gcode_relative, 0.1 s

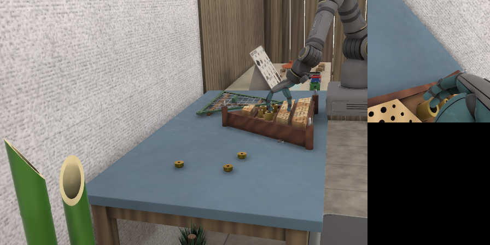R 336 299 104, 0 -2 -100, 100 -6 0, 53, tips 13 5 105, 20 71 106, 5 71 106. Base. Camera 142 1722 491, 36 -89 -28, -93 -36 -8

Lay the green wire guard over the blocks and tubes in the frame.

G91 G1 X14.9 Y-22.3 Z0.6 A0.5 B0.2 C-4.3 S76.5
